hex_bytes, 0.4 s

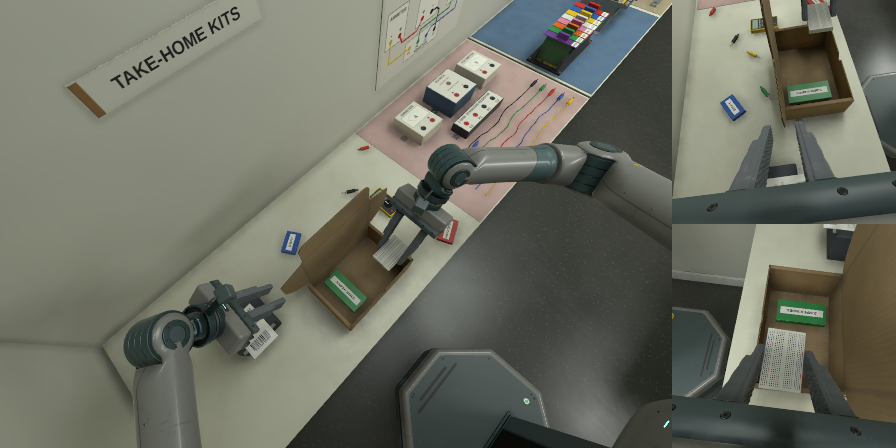R 106 723 260, -37 85 -37, -69 1 72, 54. L -175 663 136, 39 83 40, 71 0 -70, 32. Base. Camera 867, -5 90 42, 100 5 0

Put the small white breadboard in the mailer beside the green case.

6C591BBE18217F47BD9BC7FB8017FD800800800BF4800800800
